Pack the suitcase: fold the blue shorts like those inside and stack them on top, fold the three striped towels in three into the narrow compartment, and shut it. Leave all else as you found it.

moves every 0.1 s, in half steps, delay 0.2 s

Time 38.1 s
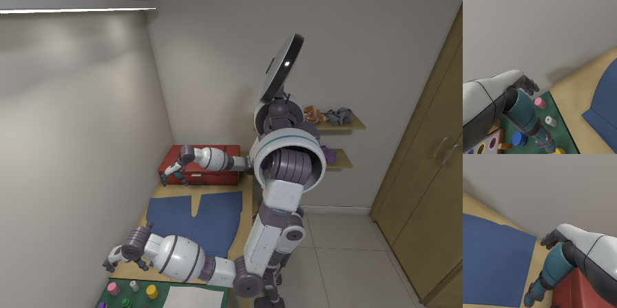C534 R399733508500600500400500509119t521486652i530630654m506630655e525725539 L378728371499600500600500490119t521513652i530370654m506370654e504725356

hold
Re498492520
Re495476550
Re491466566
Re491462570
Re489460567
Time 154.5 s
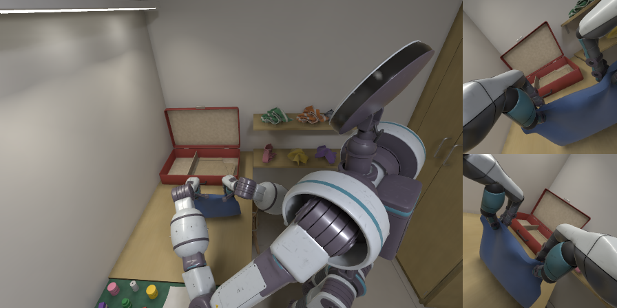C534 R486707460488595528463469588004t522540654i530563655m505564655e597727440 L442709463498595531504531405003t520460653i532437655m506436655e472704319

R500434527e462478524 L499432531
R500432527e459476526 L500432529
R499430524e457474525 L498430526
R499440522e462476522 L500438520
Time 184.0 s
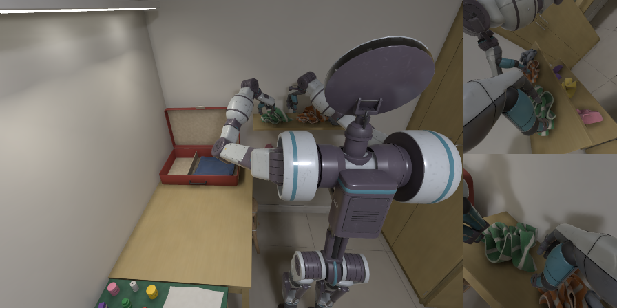C534 R600654601501600500483500599052t521522653i530594655m506594655e668652496 L554654591500591542400500501027t521475653i522410655m508445593e486661488

hold
R501506504t501505500i500496500m500497500 L500506502t500496500i500503500
R500512510i500498500m500499500 L500512502t500493500i500505500
R501518515500502500500t501511499i500494499m500497499 L501520504i500505500
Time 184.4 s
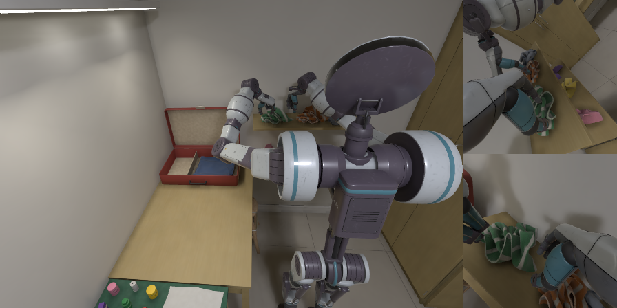C534 R600654601500600501483499599051t521522653i530593655m506594655e669652495 L554654591500591542400500501026t521474653i522410655m508445593e486661488

R501522515502504500500t500502500i500497500m500497500 L501522504t500499500i500502500
R501526515502504500500t500504499i500496499 L501526504t501495499i501506499m500500499
R501530515502504500500t500508498i500493499m500496499 L501528504t500499500i500502500m501500500
R501530513502504500500t500498500i500501500m500499500 L503528507t500498499i500503499
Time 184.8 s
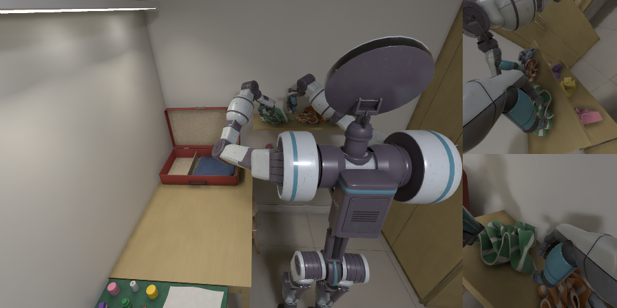C534 R600658604500600501485499599040t522530653i530589654m506590654e668653495 L554658592500591542400500501019t521469653i523414655m508445593e486662487

R500532510i500502501 L502528509t500493499i501507499m500500497
R500532510502502500500 L500528508t500499500i500501500m499500500
R500532508 L500528508t500497500i500503500m499500499
R501534506500502500500 L502528509t499504501i499496501m500500502
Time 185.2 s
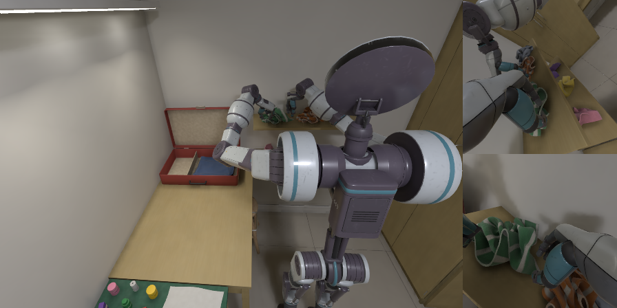C534 R600665607500600502487498599039t522529653i530588655m506589654e667656495 L554665593500591542400500501010t522464652i523420654m509445591e486665486

R501532504 L502526511t500503501
R502528502 L501522513
R502526502 L501516513
R500520500 L502510511502500500500t500501500
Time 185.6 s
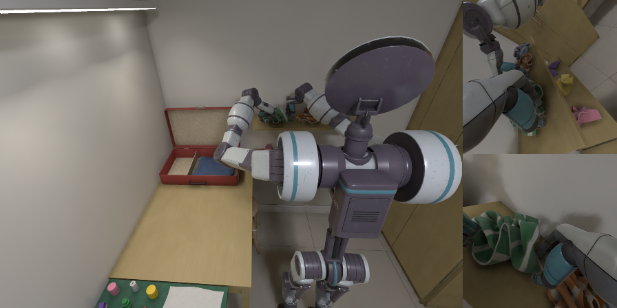C534 R600673608500600502489498599041t522528653i530589655m506589655e666660493 L555671596500591542400500501014t521466653i523417655m509446592e488667486

R498514500 L500508508
R500514500
hold
R500514502t500498501
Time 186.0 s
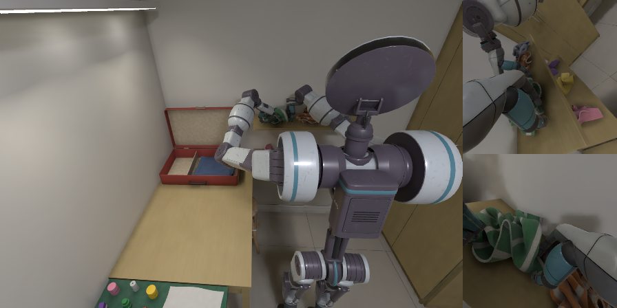C534 R600674608500600502489498599040t521528653i530589655m506589655e666660493 L555673597500590543400500501015t521467653i523417655m509446592e489667486

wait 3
Rt501497501i500500499
L499496504
hold
Rt501496501 L499498504
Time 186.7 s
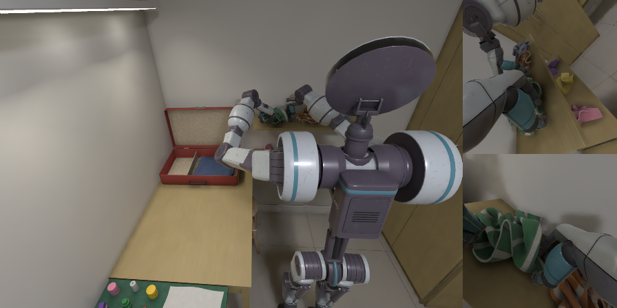C534 R600674608500600501489499599040t521529653i530589654m506589655e666660493 L555673597500590543400500501015t521467653i523417655m509446592e489668486

hold
Ri500500501
R500512500t501502500i500499501m500496500 Lt500496500i500504500
R500506500t501504500i500497501m500495500 L500502502t500494500i501505500
R502504502t501505500i500495500m500495500 Li501505500
R502504502i500494500m500495500 L500502502t500495500i501505500
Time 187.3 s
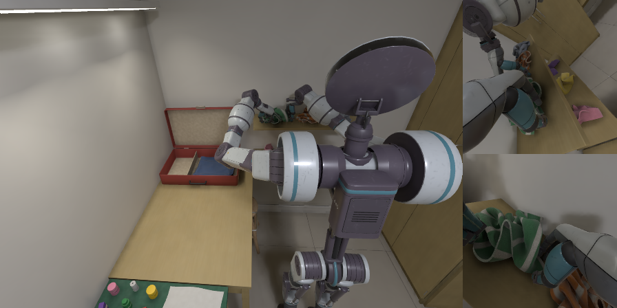C534 R600674608500600501489499599037t521529653i530588655m506586655e666660493 L555673598500590543400500501011t521464653i523420655m509446592e489668486

Rt500505500i500494500m500495500 Lt500496500i500505500
Rt500505500i500494500m500495500 Lt500496500i500505500
Rt500505500i500494500m500495500 Lt500495500i501505500
Rt500505500i500493500m500495500 Lt500495500i501505500
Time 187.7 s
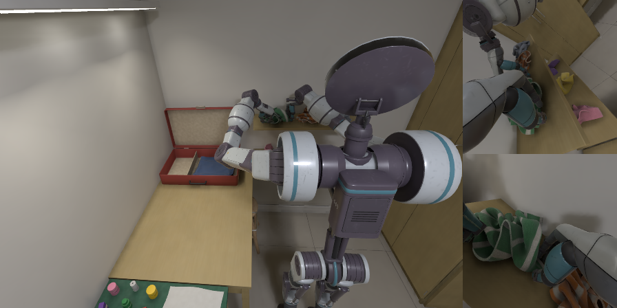C534 R600674608500600502489498599028t521533654i530582655m506581655e666660493 L555673598500590543400500501004t522459653i524425655m509446592e489668486

Rt500505500i500494500m500495500 L500502502t500495500i501505500
Rt500506500i500493500m500495500 Lt499495500i500505500
Rt500506500i500493500m500495500 Lt499495500i500505500
Rt500506500i500493500m500495500 Lt500495500i501505500
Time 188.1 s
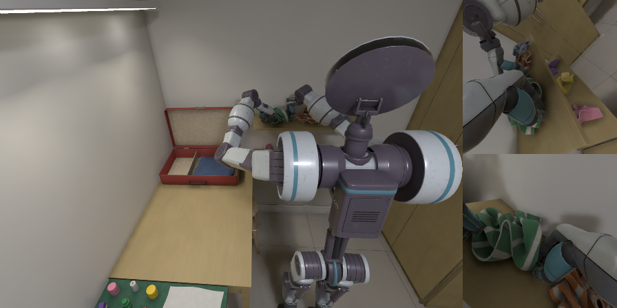C534 R600674608500600502489498599015t521539654i530574655m506574655e666660493 L555673598500590543400500501000t522453653i525431655m509446593e489668486

Rt500507499i500492499m500494499 Lt500495500i501506499
Rt500507499i500492499m500494500 Lt500494499i500503499
Rt500508499i500492499m500494500 Lt501488496i501512496m500500499
Rt500503499i500497499m500494500 Lt503477491i504522491m500501496
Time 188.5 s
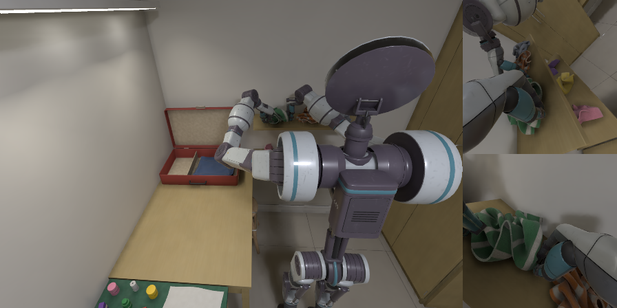C534 R600674608500600502489498599005t521543654i530567656m506568655e666660493 L555673598500590543400500501000t521451654i525435655m509446593e489668486

Rt500504499i500497499m500496499 Lt504469487i506529487
Rt501516495i499489496m501494497 Lm500500496
Rt502527492i499484494m501492496 Lm500500496
Rt504534487i498480491m501490494 Lm500500496
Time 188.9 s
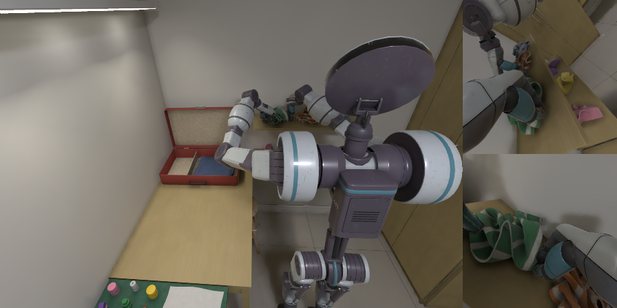C534 R600674608500600502489498599003t521542654i530563655m505565656e666660493 L555673598500590543400500501000t520451654i525438654m509446589e489668486

Lt505469487m500500496
Rm501491495 Lm500500496
Lm500500496
Ri494480491 Lm500500496
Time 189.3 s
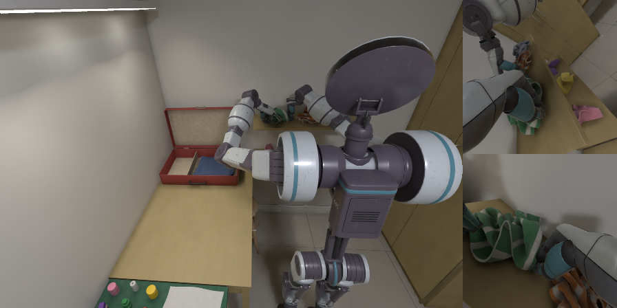C534 R601674608500600502489498599000t522545654i535563655m506562653e666660493 L555673598500590543400500501000t520450654i525437655m509446584e489668486

Lm500499497
hold
Lm500498499
Rt506529489i501478491
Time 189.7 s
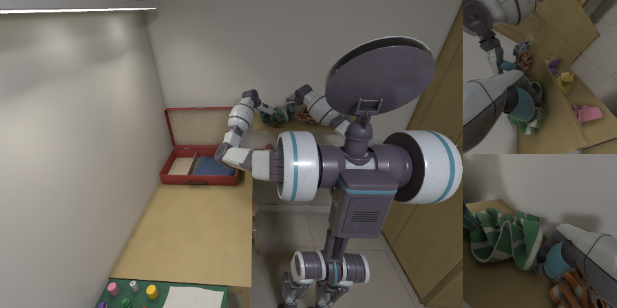C534 R600674608500600502489498599000t519547653i527564655m506560653e666660493 L555673598500590543400500501000t520450654i525437655m509445579e489668486

hold
L502504500
hold
hold
hold
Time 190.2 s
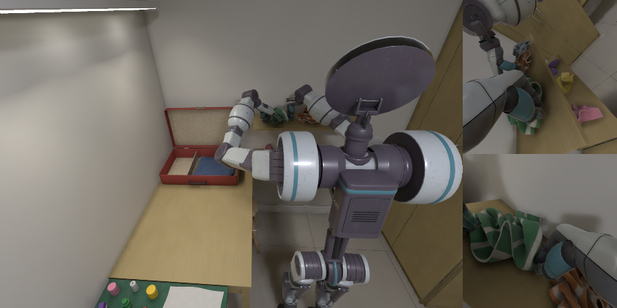C534 R600674608500600502489498599000t519546654i529563655m506560653e666660493 L555673598500590543400500501000t520450654i525437655m509444579e489668486

R500498500 L500494500
R500486498 L500486500
R499472496 L498474498
R500460492e507478506 L499468494
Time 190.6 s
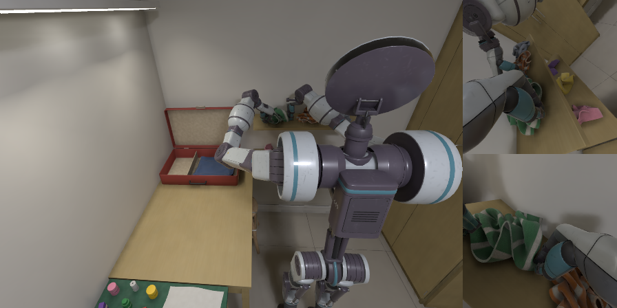C534 R600673608500600502489498599000t519546654i529563655m506560653e666660493 L555672598500590543400500501000t520450654i525437655m509444579e489667486

R500454484 L498464489
R501454478 L497464487
R500460471 L493464486
R501464469 L489466483
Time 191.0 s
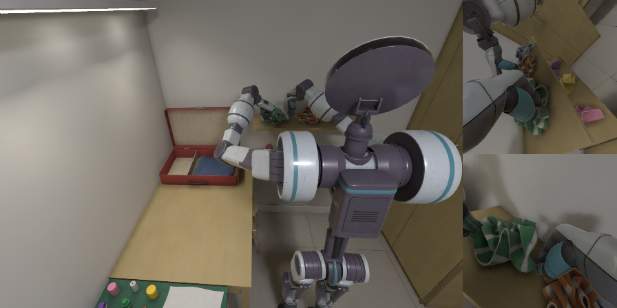C534 R600664605500600503489497599000t519546654i529563655m506560653e667657494 L555665596500590543400500501000t520450654i525437655m509444579e488665487

R502468464 L486470480t502499499i500498500m500501504
R503472460 L484474478m500502508
R502476462 L484478480t501497499i500502500m500502509
R502482466 L485482482t503484495i503515495m500500499
